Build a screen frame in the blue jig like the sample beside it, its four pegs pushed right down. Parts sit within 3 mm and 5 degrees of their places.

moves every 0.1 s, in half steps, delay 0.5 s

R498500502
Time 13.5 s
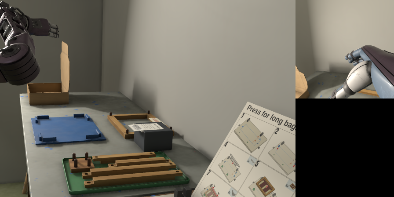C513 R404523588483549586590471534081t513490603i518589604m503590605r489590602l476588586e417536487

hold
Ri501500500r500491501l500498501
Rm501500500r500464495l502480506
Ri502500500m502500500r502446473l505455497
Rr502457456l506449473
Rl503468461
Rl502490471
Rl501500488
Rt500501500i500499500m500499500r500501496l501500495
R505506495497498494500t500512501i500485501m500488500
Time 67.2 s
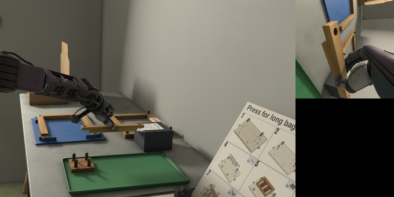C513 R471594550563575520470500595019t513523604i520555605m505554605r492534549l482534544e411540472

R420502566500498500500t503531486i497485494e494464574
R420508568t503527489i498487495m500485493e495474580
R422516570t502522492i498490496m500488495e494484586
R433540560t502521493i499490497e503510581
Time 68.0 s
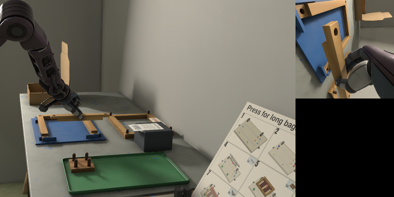C513 R439595578562575522467500594018t513523604i520554605m505554605r492536547l482535543e411510503

Rt501523492m500488495e506518499
hold
hold
hold
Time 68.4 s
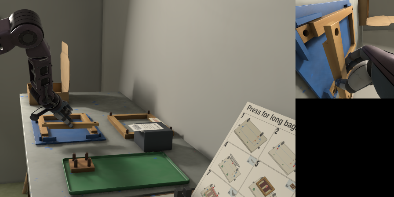C513 R430607587561576522467500594019t513523604i520554605m505554605r492536547l482535543e413516517

R500500502504498497500
R500500502509498494500
R502500500513498494500
R500500500511496494500e513530467
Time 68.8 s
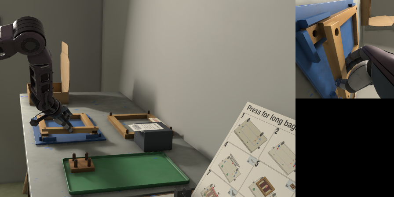C513 R430610586561576522466499594019t512523604i520554605m505554606r492536547l482535543e414520518

hold
R498500502504498499500
R498504500510500498500e508530474
R498506498516498497500e511550458
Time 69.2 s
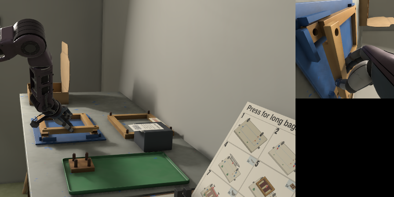C513 R430610587563573526466496594019t512523604i520554605m505554606r492536547l482535543e415522516

R499506494513494496500
R501502494506492497500
R500504498499494494500
R496506503496500490500
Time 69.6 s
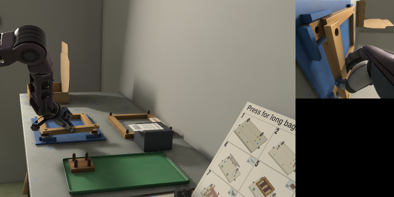C513 R431610587564571531464492593019t512523604i520554605m505554606r492536547l482535543e417526512

R490508502497502492500t502524491i498488496m500487494
R488504500497502496500t502527489i498486495m500485493
R492506501499500506500t502525490i499487496m499486494
R498510500498500512500t502522492i499489497m499488495
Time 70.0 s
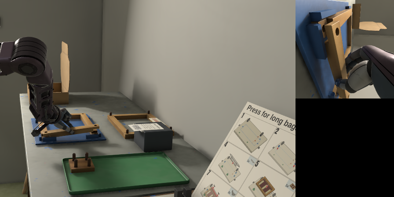C513 R431611586564567538460486591019t513523604i520555605m505554606r492536547l482535543e418533505

R501508496498504512500
R501504494497508507500
R498506500486506500500
R498512502474502500500t501523492i499488496m499486494
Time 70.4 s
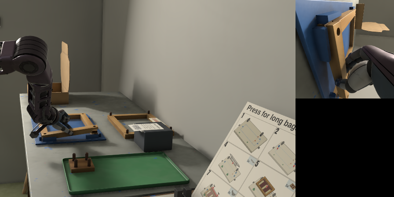C513 R430612586567565536461490591018t513523604i519554605m506554606r492536547l482535543e418533507

R498510502478500500500t502525490i498486495m499485493
Rt503527488i498485494m499483492
Rt503527489i498486495m499484493
Rt503528488m499484492
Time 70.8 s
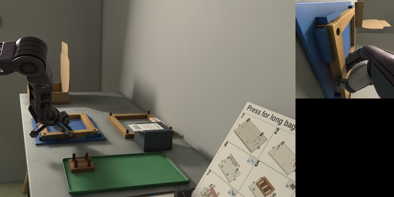C513 R430614585563570533464489593019t513524604i520555605m506555606r492536547l482535543e418534507

Rt504529487i499485494m499483492
Rt502515495i500492497m499491496
R498500498t499500500i499500500m499500500
R498500498t499498500i499502500m499502500
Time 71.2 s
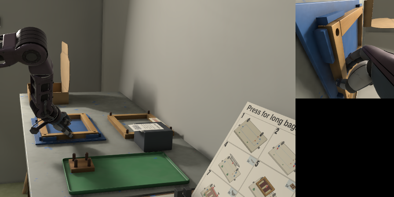C513 R430616586563573525464500593018t512524604i519555605m506555606r492536547l482535543e417528515

R498498498t500496500i499504500m500504500
R498486500t500496500i500504500
R498470500m500502500
R494450499i501500500m500502500r500500501l500500501
R485436496r500499504l500499503
R479434495i501500500r500499503l500499502
R479448495t501500500r500498505l501498504
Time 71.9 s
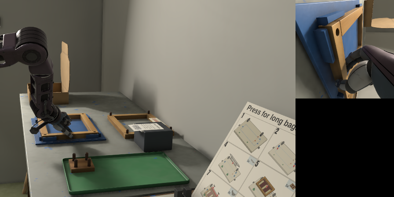C513 R430615586563574524464500593024t512522604i519558605m505558606r492536547l482535543e417527515

R485470496m500500499r500500503l500500503
R492486499r500500503
Rr500500502l500500501
Rl500500501
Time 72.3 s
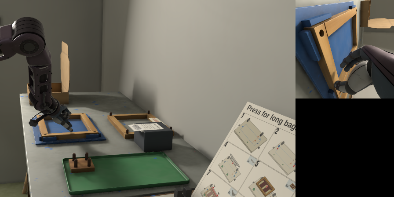C513 R429607585563573524465500593029t512519604i520560605m505560606r492536548l481535544e414519514

Rr500499502l501499502
hold
Rt500497501i500504501m500496499
R498500500t500488502i498514502m499486490
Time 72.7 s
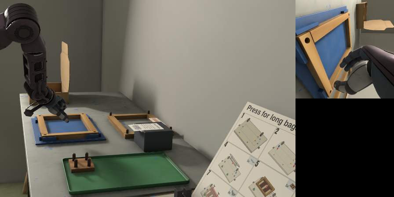C513 R426599584563573524464500593029t513519604i520560605m505561605r492535553l482534548e411512513

Rt500478501i497523501m499477473
Rt500476498i496523498m500481465
Rt500482497i495515497m501491473
Ri495507498m501499484
Rt500496499i497502499m500500493
Rm500500496
